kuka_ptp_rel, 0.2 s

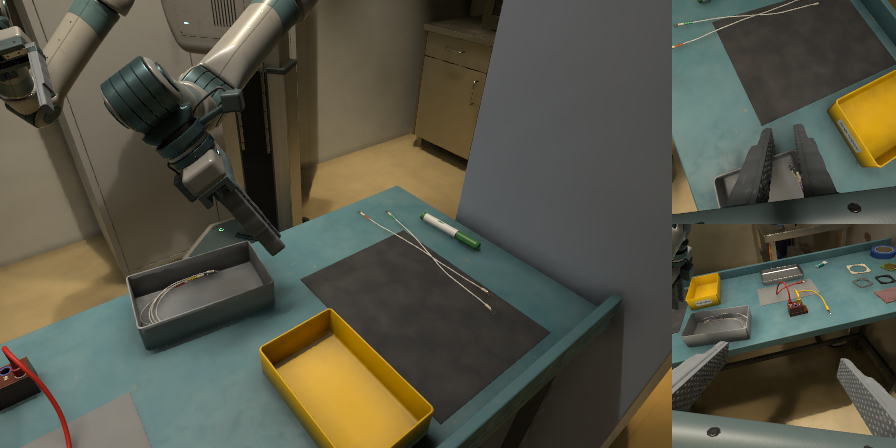R joints 34 27 -17 127 -130 82 21, 645 -126 225, 64 57 -51, 54 -81 -23, 128. L joints 58 -18 31 69 107 106 89, 707 360 111, -13 52 -84, 85 50 18, 24. Torso joints 697. Camera 1178 566 505, -79 -18 -58, -23 97 2

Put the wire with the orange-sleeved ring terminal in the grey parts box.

L: PTP_REL {A1 -2.01, A2 1.00, A3 0.09, A4 5.32, A5 1.65, A6 -1.86, A7 -9.08}
